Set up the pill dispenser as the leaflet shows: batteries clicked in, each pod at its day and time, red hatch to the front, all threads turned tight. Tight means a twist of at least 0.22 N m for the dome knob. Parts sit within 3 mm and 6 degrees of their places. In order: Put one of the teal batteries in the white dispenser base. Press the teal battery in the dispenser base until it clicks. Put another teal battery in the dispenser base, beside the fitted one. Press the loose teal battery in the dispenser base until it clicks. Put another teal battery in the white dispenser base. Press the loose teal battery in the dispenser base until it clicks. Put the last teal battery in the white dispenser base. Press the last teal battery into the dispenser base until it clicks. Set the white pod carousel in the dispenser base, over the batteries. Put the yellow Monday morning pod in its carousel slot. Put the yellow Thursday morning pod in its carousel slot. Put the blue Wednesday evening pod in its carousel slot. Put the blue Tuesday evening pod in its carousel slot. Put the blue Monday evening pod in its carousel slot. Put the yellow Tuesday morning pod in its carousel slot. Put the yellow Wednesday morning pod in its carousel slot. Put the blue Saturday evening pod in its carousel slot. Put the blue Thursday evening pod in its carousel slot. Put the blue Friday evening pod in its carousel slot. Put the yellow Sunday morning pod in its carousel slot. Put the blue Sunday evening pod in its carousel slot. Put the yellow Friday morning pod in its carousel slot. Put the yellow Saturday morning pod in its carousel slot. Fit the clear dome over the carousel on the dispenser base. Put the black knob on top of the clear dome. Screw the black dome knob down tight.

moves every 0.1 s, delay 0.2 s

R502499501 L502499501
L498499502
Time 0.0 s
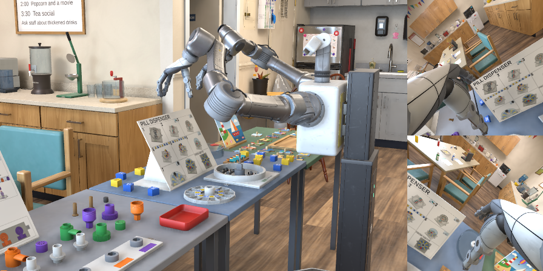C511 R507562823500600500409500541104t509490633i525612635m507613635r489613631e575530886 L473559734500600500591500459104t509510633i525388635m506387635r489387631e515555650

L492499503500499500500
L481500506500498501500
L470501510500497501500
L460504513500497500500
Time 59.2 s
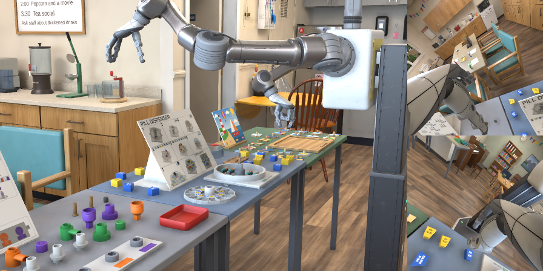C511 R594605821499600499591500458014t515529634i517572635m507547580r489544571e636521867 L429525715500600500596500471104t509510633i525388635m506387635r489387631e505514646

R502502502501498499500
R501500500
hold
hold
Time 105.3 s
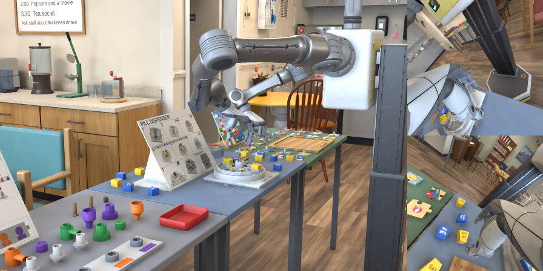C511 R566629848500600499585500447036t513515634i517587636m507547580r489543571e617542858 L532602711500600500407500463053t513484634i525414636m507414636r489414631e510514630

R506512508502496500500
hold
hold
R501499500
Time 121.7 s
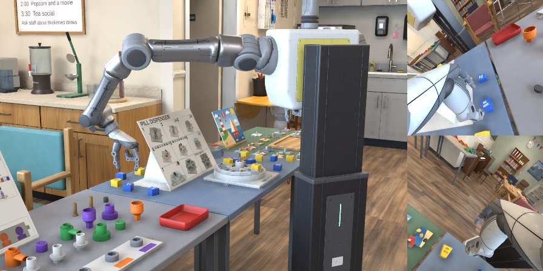C511 R608602837500600500592500460035t513515634i516586635m507547580r489543571e658516841 L425633720501600500402501521036t513485634i516413635m506453581r489456572e441520690

L503510501
L502503500
hold
hold
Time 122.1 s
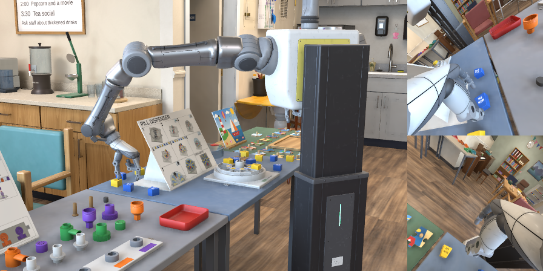C511 R608602837500600500592500460035t513515634i516586635m507547580r489543571e658517841 L426639721500600500402500521036t513485634i516413635m506453581r489456572e441524693

hold
hold
hold
L502498501
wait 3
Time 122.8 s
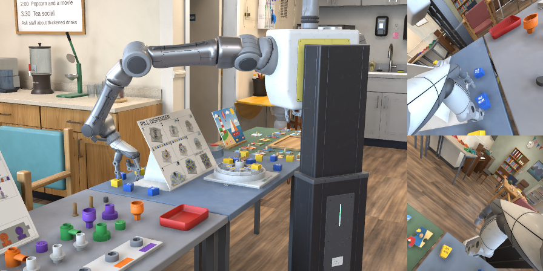C511 R608602837500600500592500460035t513515634i516586635m507547580r489543571e658517841 L426638721500600500402500521036t513485634i516413635m506453581r489456572e441524693

L502504500t500499500i500502500
L502510501t501495500i500506500
L501514501t501492500i500509500
L501514500t502490500i500511500
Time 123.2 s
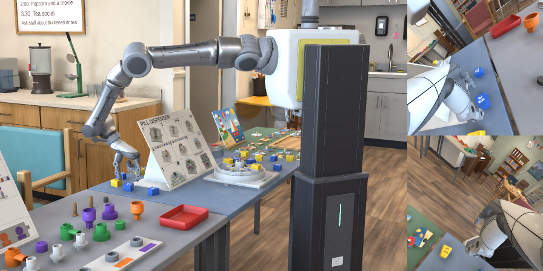C511 R608602837500600500592500460035t513515634i516586635m507547580r489543571e658517841 L426641722500600500402500521033t513484634i516415635m506453581r489456572e441526693

L501510499t502491500i500511500
L502505499t501492500i499505500
L502502500t500499500
Li501504499m500500499r500500499
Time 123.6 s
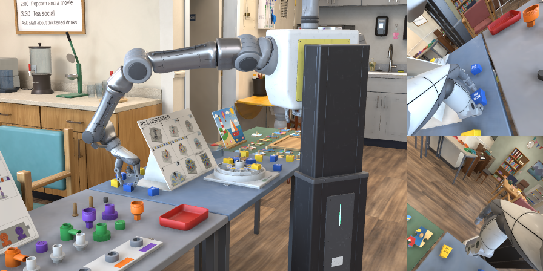C511 R608602837500600500592500460035t513515634i516586635m507547580r489543571e658516841 L426646722500600500402500521019t515474634i516426636m507453581r489456572e441530695

Lt500496499i502510498m500500497r500500497
Lt500490498i502513497m500500496
Lt500489497i501510497r500500497
L501497499t501487497i501511497m500500497r500500497
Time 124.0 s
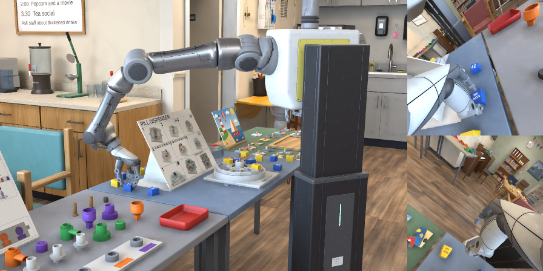C511 R608602837500600500592500460035t513515634i516586635m507547580r489543571e658516841 L426646722500600500402500521018t514475634i517428635m507453579r489456570e441530695

L501493499t501487497m500500497r500500497
L501486499t501488498m500500497r500500497
L501476498t501488498m500500497r500499497
L500467496t501488498m500500497r500499497
